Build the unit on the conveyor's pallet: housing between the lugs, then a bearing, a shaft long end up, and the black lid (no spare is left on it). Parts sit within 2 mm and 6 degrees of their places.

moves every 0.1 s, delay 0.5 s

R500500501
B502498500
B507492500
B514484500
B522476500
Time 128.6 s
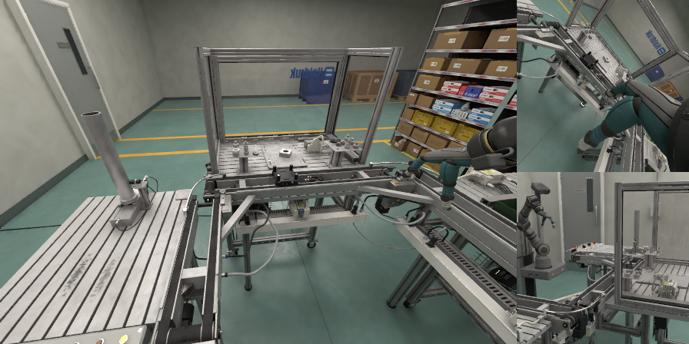C532 R589561333500600500483500599081t513490603i518589604m503589605e570563252

B529469499
B535462499
B540456499
B544452499
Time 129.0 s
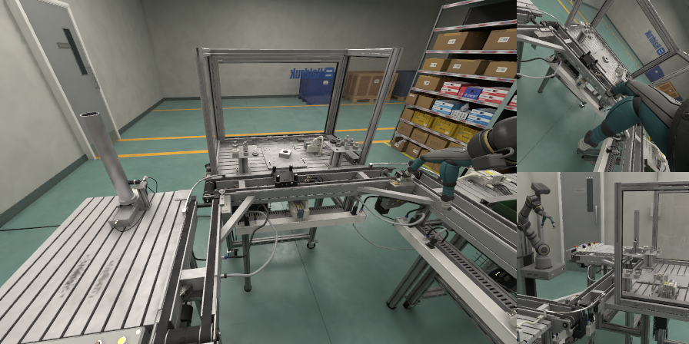C532 R589561334500600500484500599081t513490603i518589604m503589605e571563253

B547449499
B548447500
B548447500
B547448499
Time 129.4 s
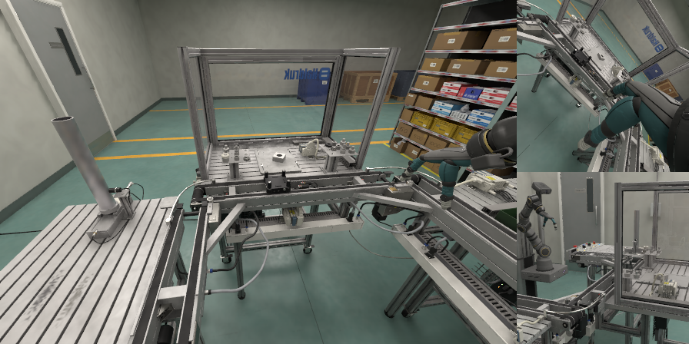C532 R589562336500600500485500599081t513490603i518589604m503589605e569564253

B546450499
B542454499
B537459499
B532465500
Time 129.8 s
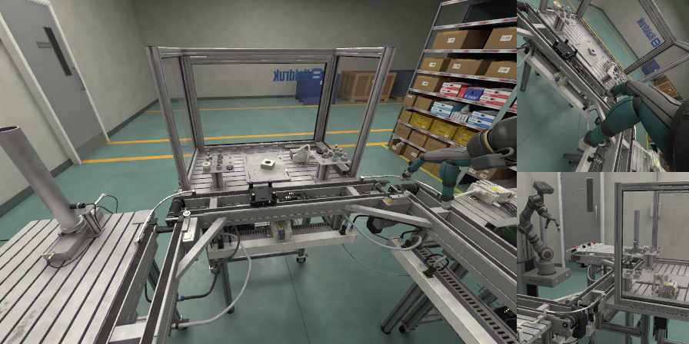C532 R588561336500600500484500599081t513490603i518589604m503589605e567563252

B526472500
B519480500
B511488500
B506496500
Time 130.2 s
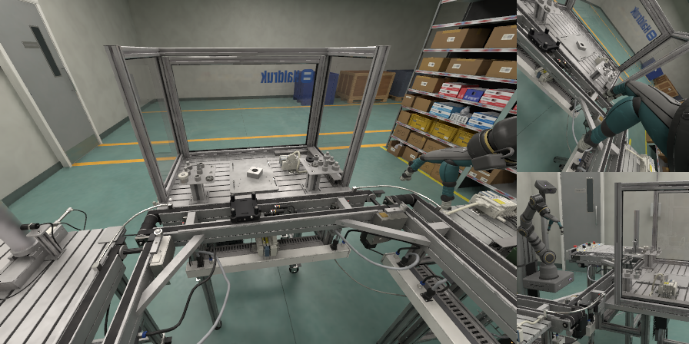C532 R591563335500600500484500599081t513490603i518589604m503589605e570564252

B510502499
B523505499
B538508499
B550510498
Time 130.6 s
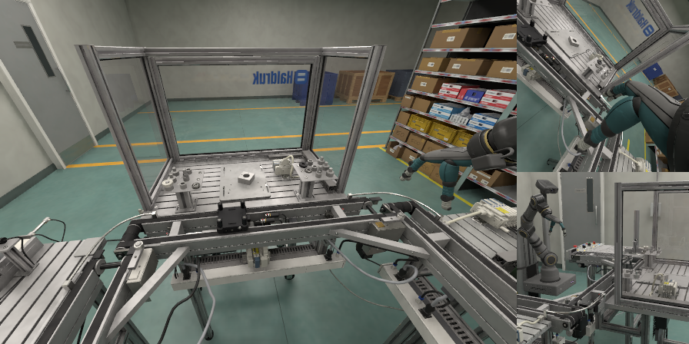C532 R591564328500600500485500599081t513490603i518589604m503589605e571566246

B558511497
B563512497
B563512498
B560512498
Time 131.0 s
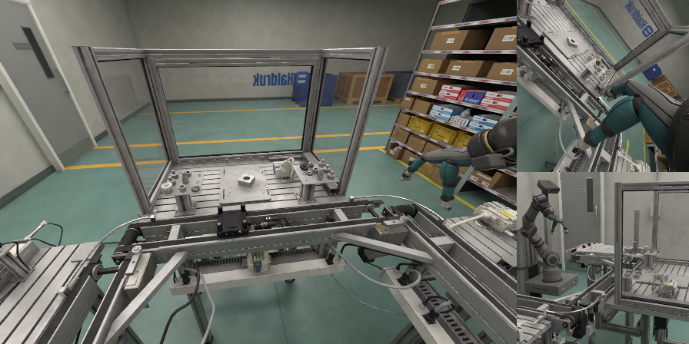C531 R586558333500600500485500599081t513490603i518589604m503589605e568560251

B552510498
B541508498
B528505499
B513502500
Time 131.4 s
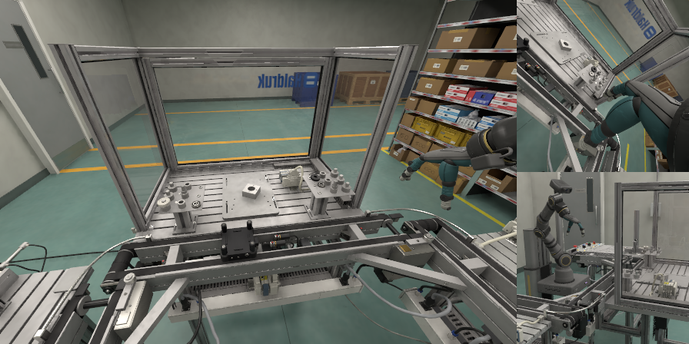C532 R584563336500600500485500599081t513490603i518589604m503589605e566564252

hold
hold
hold
hold
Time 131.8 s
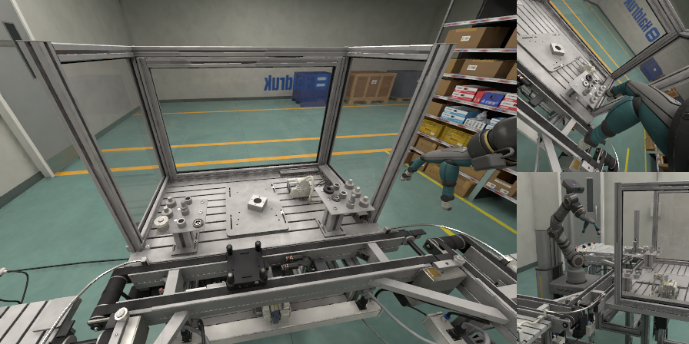C531 R586559337500600500484500599081t513490603i518589604m503589605e568560254

hold
hold
R492502507
R483504515
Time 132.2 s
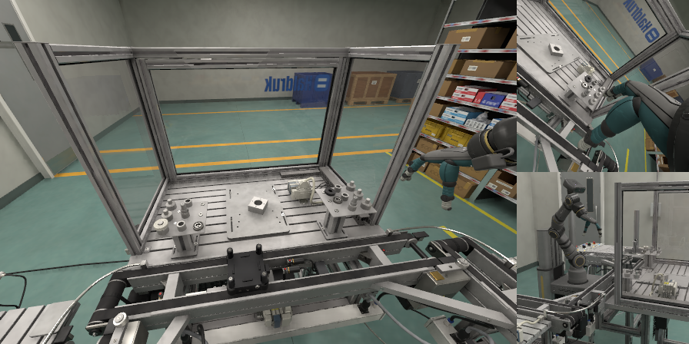C531 R587559336500600500484500599081t513490603i518589604m503589605e568560255

R469507526500501500500
R459510534500502500500
R451513540500504500500
R447515543500507500500
R445517545500509500500
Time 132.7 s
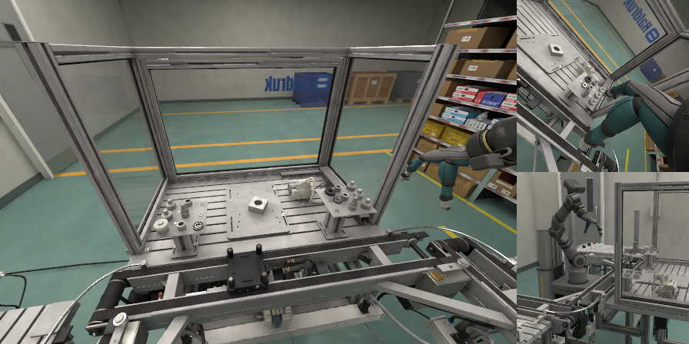C531 R586559336500600500484500599081t513490603i518589604m503589605e568560255

R445518545500510500500
R446520545501511500500
R446521544501511500500e468488523
R447523544501511500500
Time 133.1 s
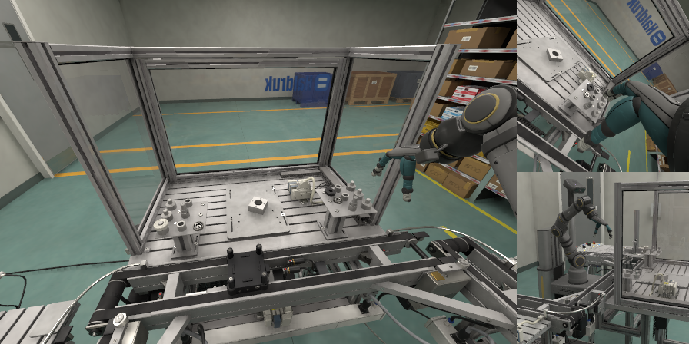C531 R573562347500600500487500599081t513490603i518589604m503589605e564558257

R447524544501511500500
R448526543501511500500
R448526543501511500500
R449528542501511500500
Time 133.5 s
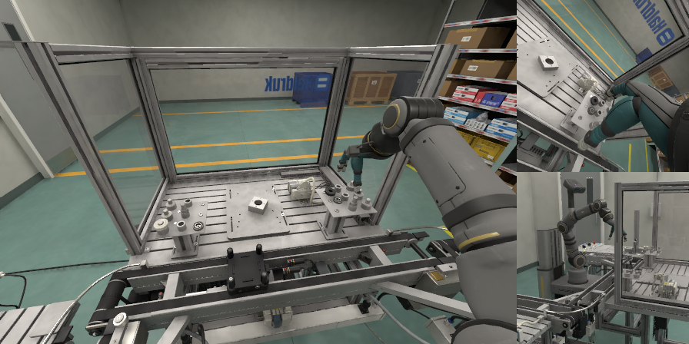C531 R556568361500600499498501600081t513490603i518589604m503589605e555553263

R449529543501511500500
R451532542501511500500
R452536542501510501500
R453540540500510501500
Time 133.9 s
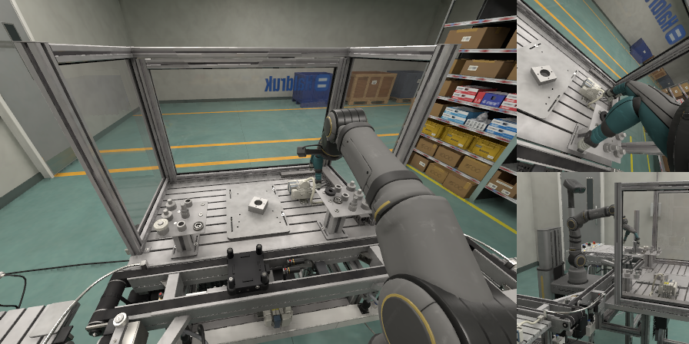C533 R540582371500600499510501600081t513490603i518589604m503589605e543556268

R455542538500510501500
R457546536500509500500
R460550533501508500500
R466554528e474532525
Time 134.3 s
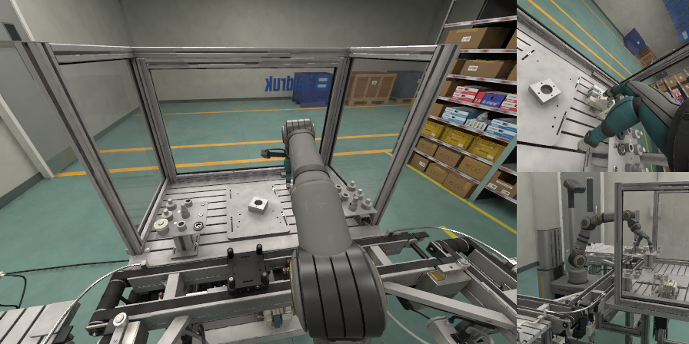C533 R523591384501600500522500598081t513490603i518589604m503589605e521559280

R474555522e478528519
R483549514
R491539508
R496525503
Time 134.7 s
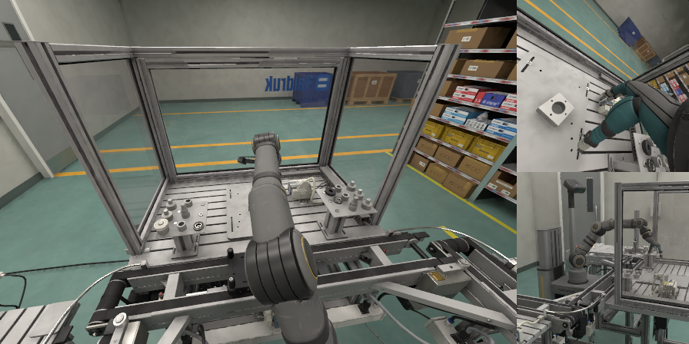C533 R509605396500600499532501595081t513490603i518589604m503589605e509568292

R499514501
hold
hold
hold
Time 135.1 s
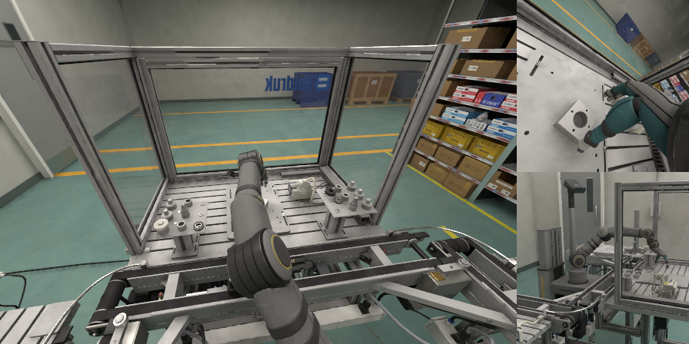C533 R500622403500600500535500594081t513490603i518589604m503589605e501577299

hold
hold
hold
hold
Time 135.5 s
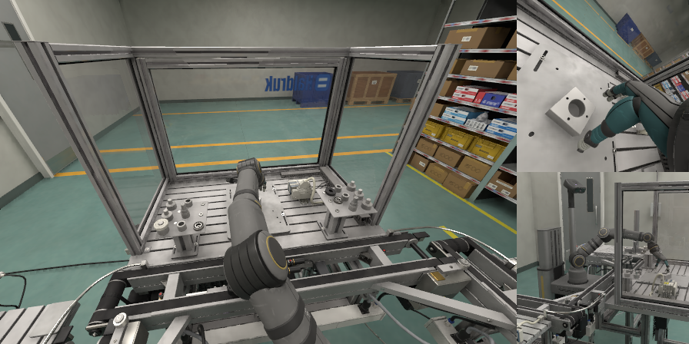C533 R499627403500600500535500594081t513490603i518589604m503589605e499579300

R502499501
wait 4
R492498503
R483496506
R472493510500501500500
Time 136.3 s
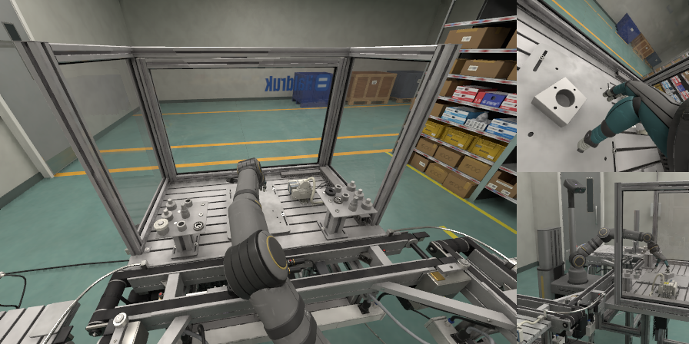C533 R500627403500600500535500594081t513490603i518589604m503589605e500579300

R466491513
R469496511
R476503508
R487507505
R494506503500500501500
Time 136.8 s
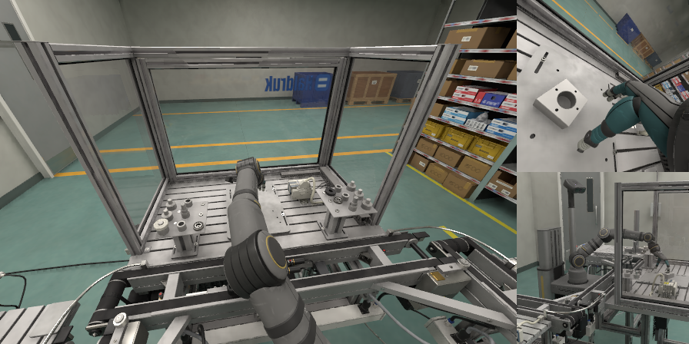C533 R498627404500600500535500594081t513490603i518589604m503589605e499580301

R499504501
hold
hold
hold
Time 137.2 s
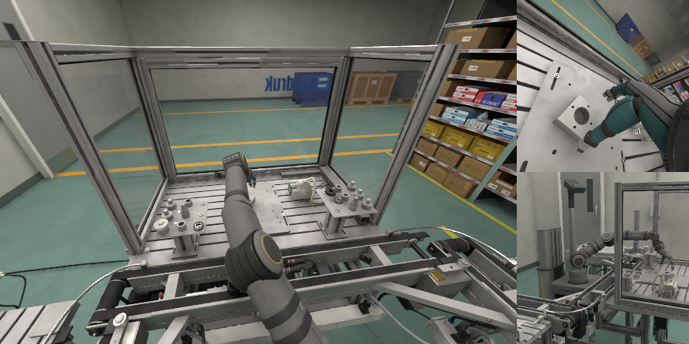C533 R488625407501600500536500593081t513490603i518589604m503589605e498587306

R501504500
R501510500
R501517500
R501521500
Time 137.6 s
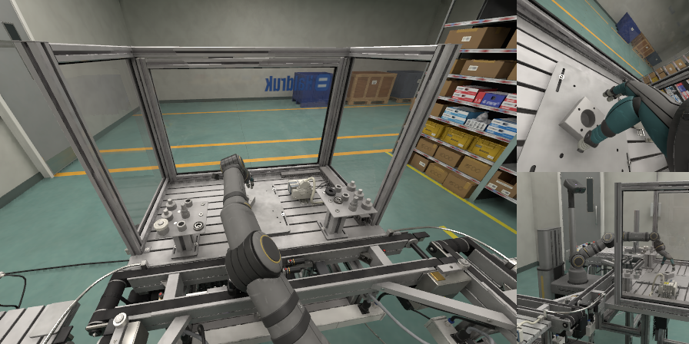C533 R486627408500600500536500593081t513490603i518589604m503589605e498588307

R501521501
R501519500
R501515500
R501510500
R501506500
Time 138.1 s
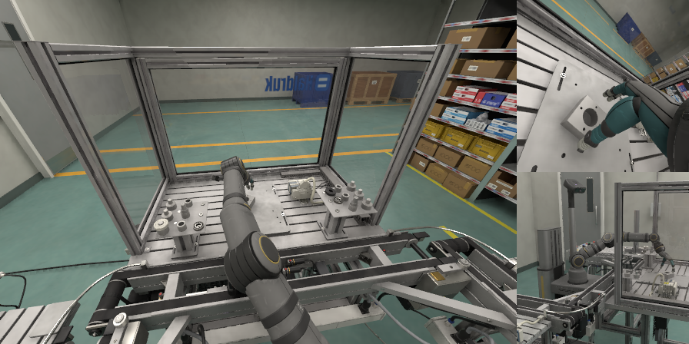C533 R486629408500600500536500593081t513490603i518589604m503589605e498588306

hold
hold
hold
hold
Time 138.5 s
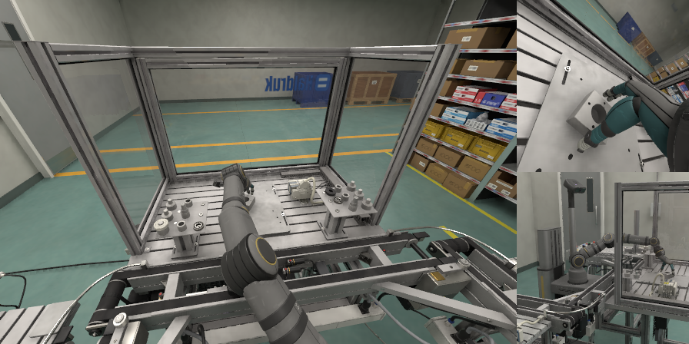C533 R486636408500600500536500593081t513490603i518589604m503589605e496589306

Rt500505501i500495501m500495500
hold
Rt500504501i500494501m500495500
Rt500506500i500495500m500495500
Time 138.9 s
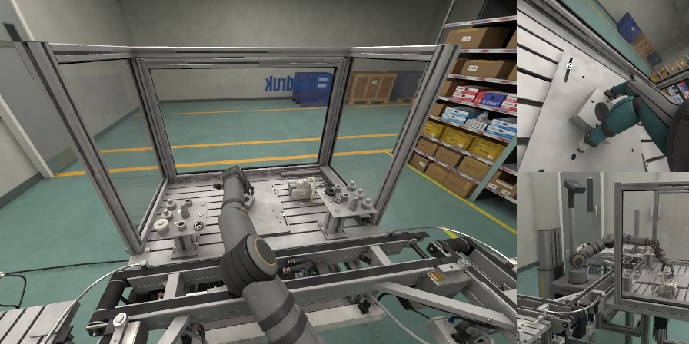C533 R486637408500600500536500593081t513490603i518589604m503589605e496590306

Ri500495500m500495500
Rt500504500i500496500m500495500
Rt500505500i500496500m500495500
Rt500505500i500496500m500495500
Rt500505500i500496500m500495500
Rt499500500i500501500m500499500
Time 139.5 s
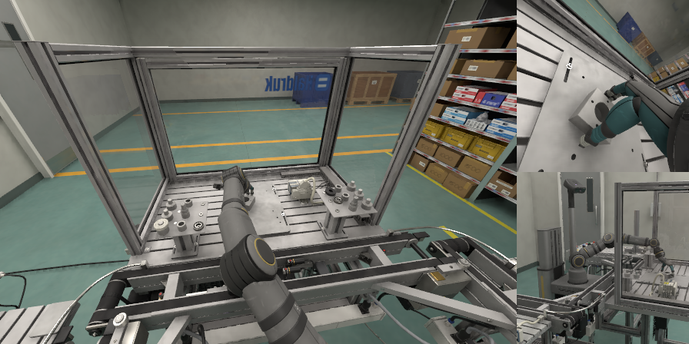C533 R486637408500600500536500593074t513496605i518581606m503583605e496590306

Rt500510500i500494500m500497500
Rt501521499i500487500m500494500
Rt502530497i500481499m500490499
hold
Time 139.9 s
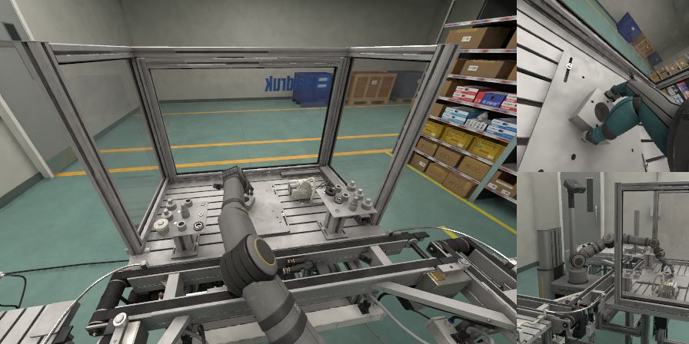C533 R486637408500600500536500593061t513502604i518576605m504576605e496590306

Rt502529496i499481499m500489499
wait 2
Re504497501
Re509493502
Re513490504
Re516489504
Re517489505
R501497500e517490505
R501490500e514491503
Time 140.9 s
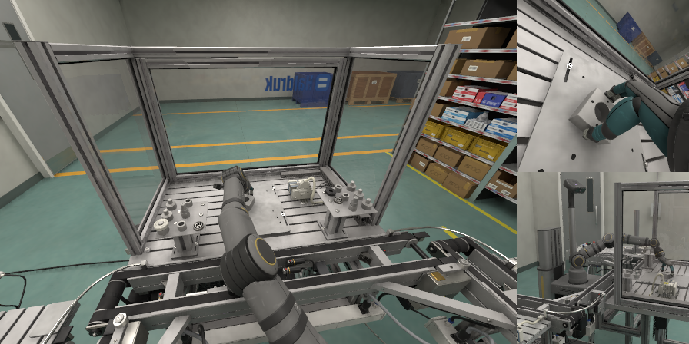C533 R486637408500600500536500593058t513505605i518575605m503576605e496589306

R501481496500499500500e510488498
R502473484500498500500e508476484
R503471468500495500500e508464469
R504471452500492500500e513453454
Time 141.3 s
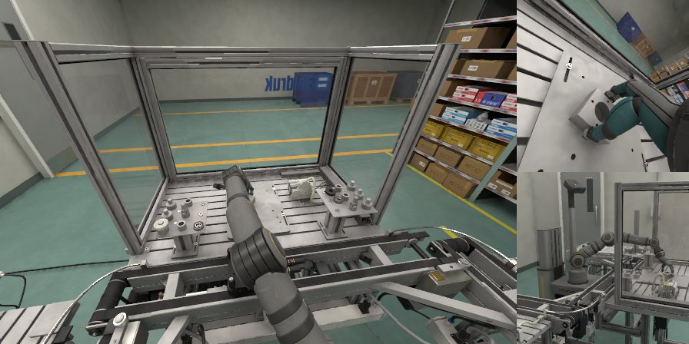C533 R486637408500600500536500593058t513505605i517575605m503576605e501586307

R505473441500488500500
R506476435500486500500
R506479432499485500500
R506481432499485500500
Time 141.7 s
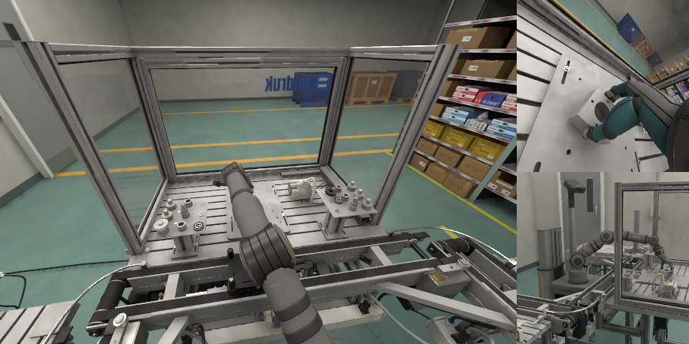C533 R487632406500600500535500594058t513505605i517575605m503576605e504582307

R506482432499485500500
R506484431499485500500
R506486431499485500500
R506488431499485500500
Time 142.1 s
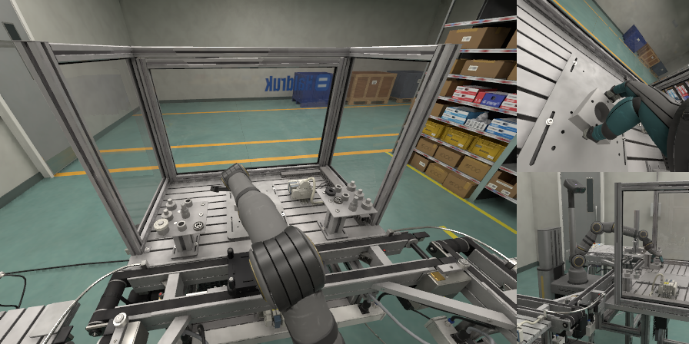C533 R488624388500600501523499597058t513505605i517575605m503576605e510567291

R506489431499485499500
R506492431499486499500
R506497435499488499500t500529496
R505506446499492500500
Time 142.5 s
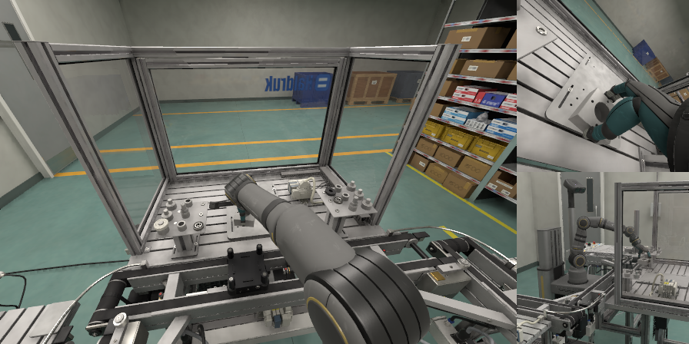C533 R489619366500600501507499600058t513505605i517575605m503576605e526557274

R504514461
R503521477
R502523490e504501499
R501518497
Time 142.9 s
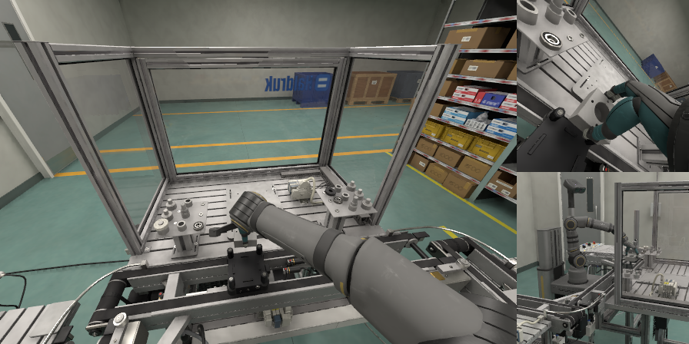C533 R491616344500600501490499600058t513505605i517575605m503576605e546556262

R500511500
hold
hold
R501500501
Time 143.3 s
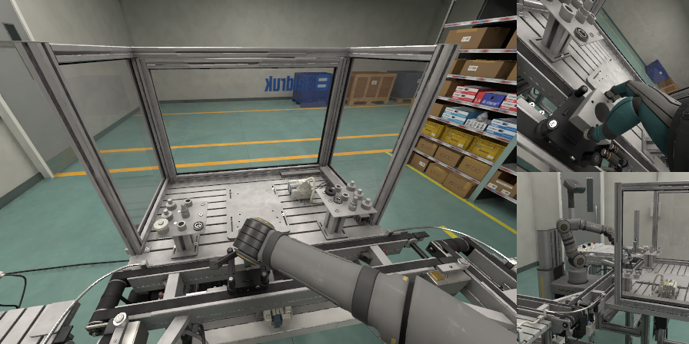C531 R491614335500600501485499599058t512505605i517575605m503576605e555553258

hold
hold
hold
hold
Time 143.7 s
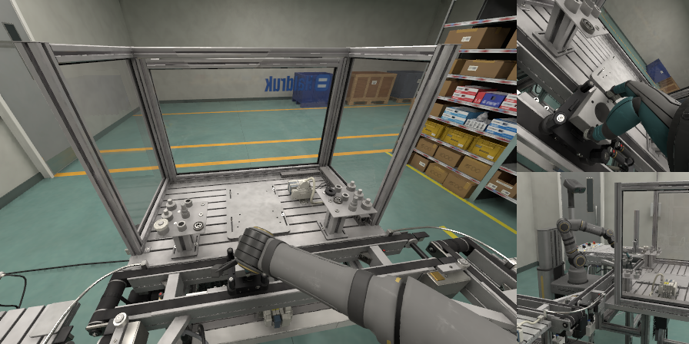C533 R492625331500600500485500599058t512505605i517575605m503576605e556560255

R500499501t502529496
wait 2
R500499501
R499501501
R499503501
R499504501
R499505500
R500505500
R500506500
R500505501
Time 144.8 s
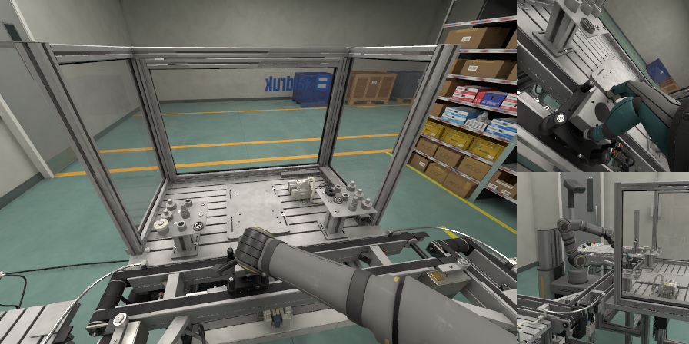C531 R491619334500600500485500599058t512505605i517575605m503576605e555553258

R500505501
hold
hold
hold
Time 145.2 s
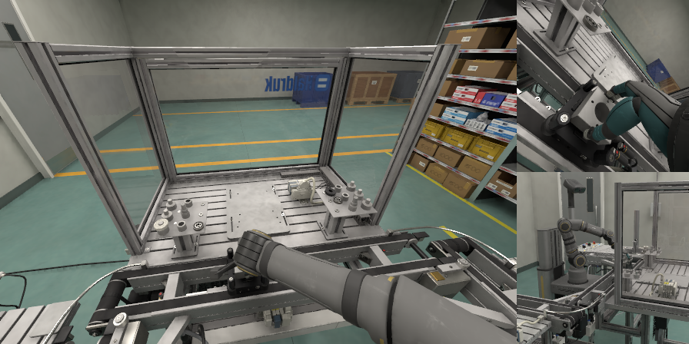C533 R491627331500600500485500599058t512505605i517575605m503576605e555559255

R501498501t503529496
R501496501
R501495501
hold
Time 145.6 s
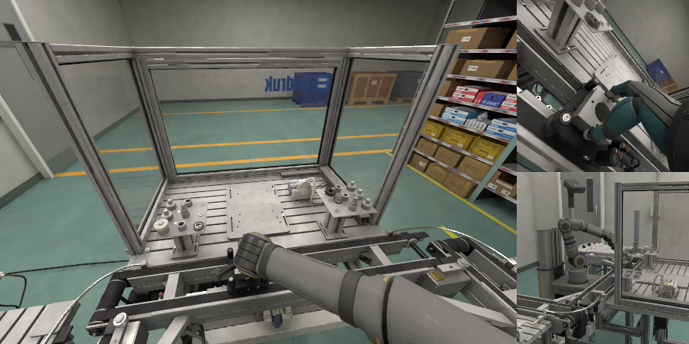C531 R490622334500600500485500599058t512505605i517575605m503576605e553553259

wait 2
R500499500
hold
R501500500
R502501500500498500500
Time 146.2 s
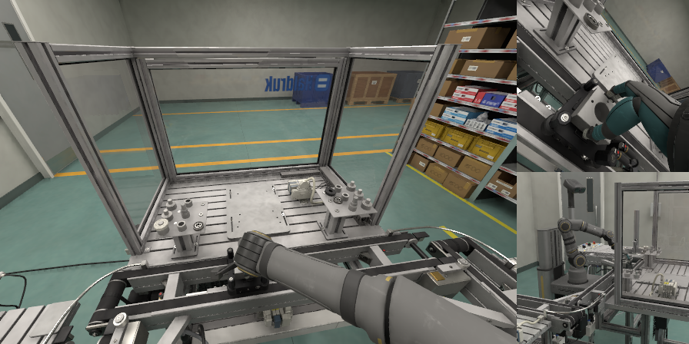C533 R491627331500600500485500599058t513505605i517575605m503575605e555559255

R502502500
R502503501
R501503501
hold
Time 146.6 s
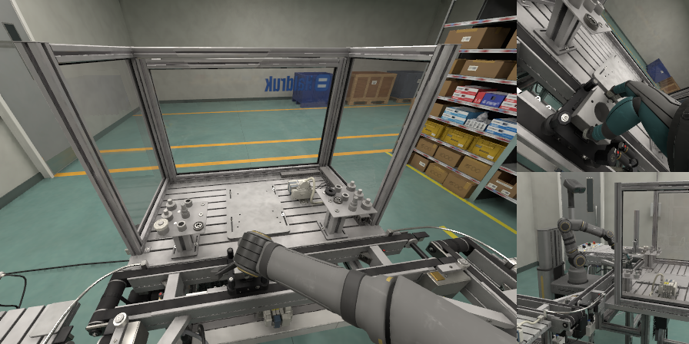C533 R491627331500600500485500599058t513505605i517575605m503576605e555559255

hold
R501499501
Rt501529495
hold
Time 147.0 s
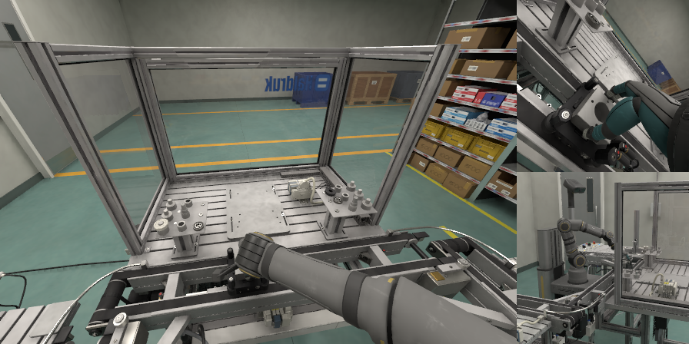C531 R491622334500600500484500599058t513504605i517575605m503575605e554553258

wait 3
R500500501t499525497i500485499
Rt499519499i500492501m501493499
Rt499505502i501498502m501500501
Rt500495501i502510500m501508500
Rt500489499i502513498m502511499
Rm501512499
Rt500490498
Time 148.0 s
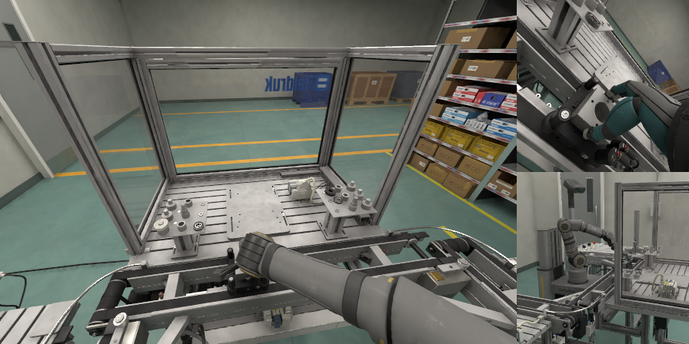C531 R491622334500600500484500599058t513504605i518575605m503575605e554553258

Rm500503500
hold
hold
R500491500t500502500i500495501m500497500
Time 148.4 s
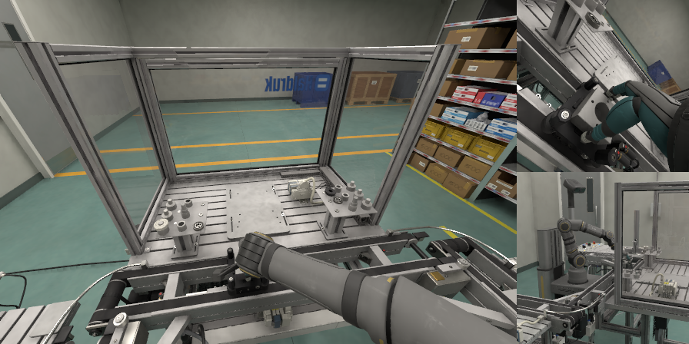C531 R491622334500600500484500599076t513497605i519586605m505585605e554553258

R500482501t500507501i500490501m500492500
R495472504t500512501i500486501m500488500
R488467508t500514501i500488500m500488500
R476465515t500513500i500489500m500488500
R464466522t500511500i500495500m500488500
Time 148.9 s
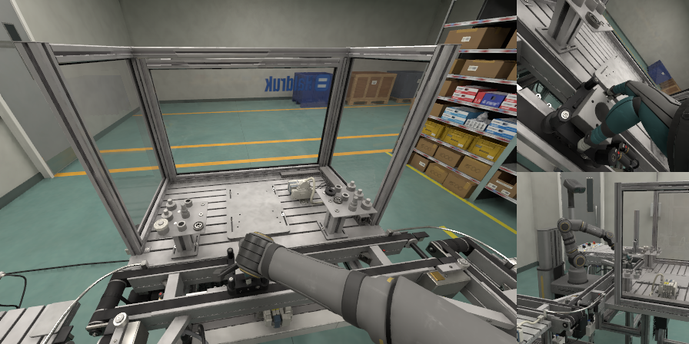C531 R491622334500600500484500599081t513490603i520589604m505589605e554553258

R455468527500501500500i500497500m500496500
R450471530t500502500m500499500
R448475531t500502500m500499500
R448479531t501512499i500494500m500493499
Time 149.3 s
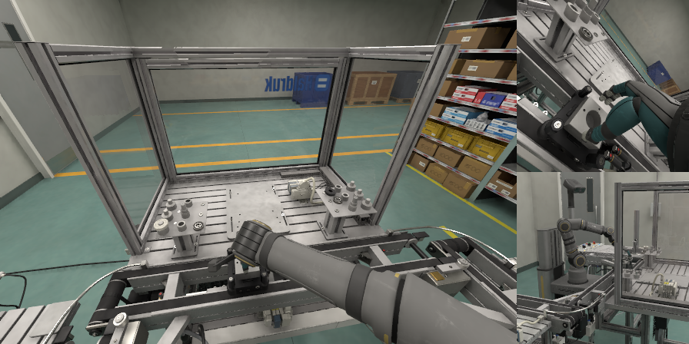C531 R489614336500600500484500599059t513503605i520573606m505576605e554553259

R449484530t500501500i500498500m500498500
R454490527t500506499i500496499m500497499
R465499521t499495500i500501499m500501500
R477507515i500501500
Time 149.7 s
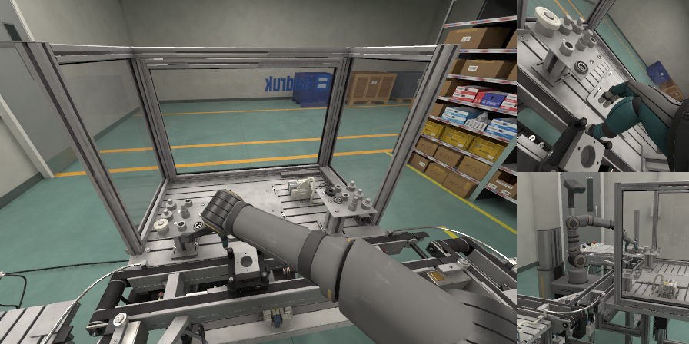C531 R475603344500600500485500599045t513511605i520569606m505569605e542550265

R489509508m500501501
R496508504t500498500
hold
R501502501500500500500
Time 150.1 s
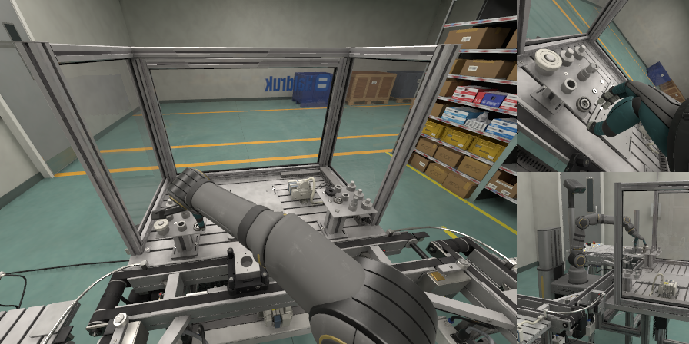C533 R460605349501600500484500599035t513517604i519564605m505565605e526556270

hold
hold
hold
R500504500
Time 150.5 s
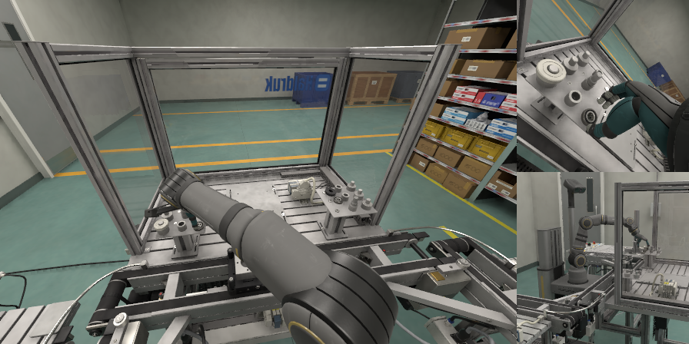C533 R455607352500600500484500599041t512513604i520566605m505566605e520558273

R500508500
R500512500
R501512501
R501510501
R501508501
hold
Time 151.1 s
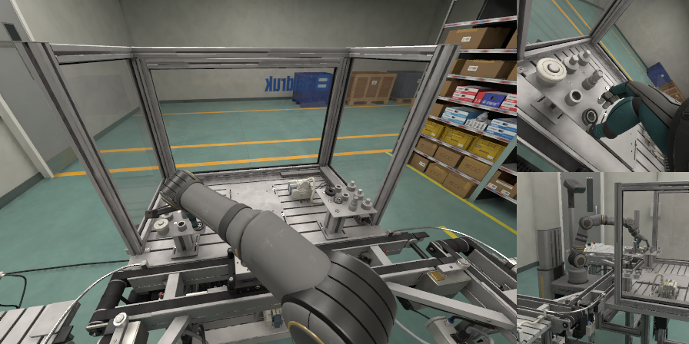C533 R455608352500600500484500599041t512513604i520566605m505566605e520558273

hold
hold
Rt500503500i500497500m500497500
Rt500505500i500495500m500495500
